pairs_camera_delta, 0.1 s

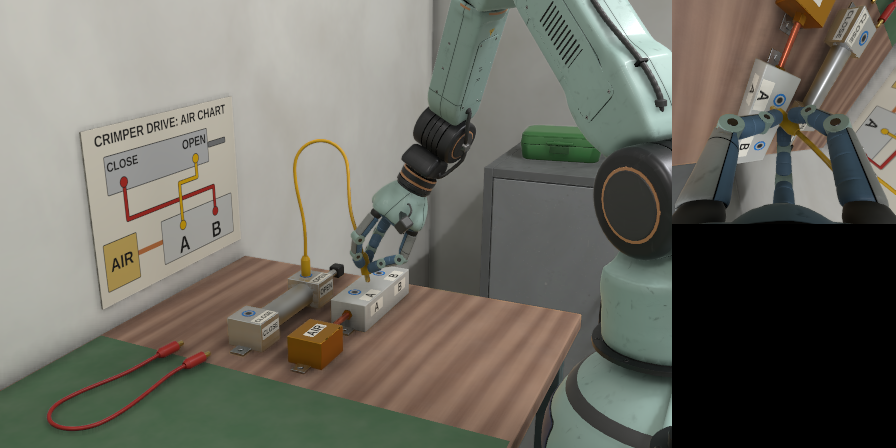R 54 64 1277, -46 82 34, -75 -56 35, 11, tips 0 -10 144, 12 7 145, -15 8 146. Base. Camera 557, -2 -95 -31

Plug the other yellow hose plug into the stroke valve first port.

position x=-9 y=+3 z=+2 rotation rx=+2.8 ry=-8.1 rz=+2.3 grip=-11 thumb thumb_x=+0 thumb_y=+9 thumb_z=-5 index index_x=-24 index_y=-6 index_z=-14 middle middle_x=+28 middle_y=-11 middle_z=-19
